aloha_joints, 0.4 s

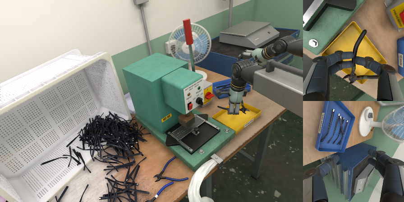R joints 11 87 147 0 -37 -14, 791 -308 940, 75 -14 -64, 66 12 74, 70, tips 0 -44 144, 12 43 145, -12 43 145. L joints -19 86 195 -1 -75 153, 673 -44 840, 18 -5 -98, 68 -72 16, 1, tips 0 11 129, 12 -8 130, -12 -8 130. Torso joints 619. Camera 248 566 1450, 74 -36 -57, -54 -82 -19
[-0.335, 1.493, 0.195, -0.014, -1.308, 2.671, 0.01, 0.000, 0.011, 0.129, 0.012, -0.008, 0.130, -0.012, -0.008, 0.130, 0.185, 1.516, 0.147, 0.003, -0.641, -0.246, 0.56, 0.000, -0.044, 0.144, 0.012, 0.043, 0.145, -0.012, 0.043, 0.145, 0.619]

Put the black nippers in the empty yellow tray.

[-0.337, 1.462, 0.215, -0.015, -1.349, 2.673, 0.00, 0.000, -0.004, 0.118, 0.012, 0.006, 0.122, -0.012, 0.005, 0.121, 0.184, 1.516, 0.147, 0.003, -0.641, -0.246, 0.56, 0.000, -0.044, 0.144, 0.012, 0.043, 0.146, -0.012, 0.043, 0.146, 0.619]
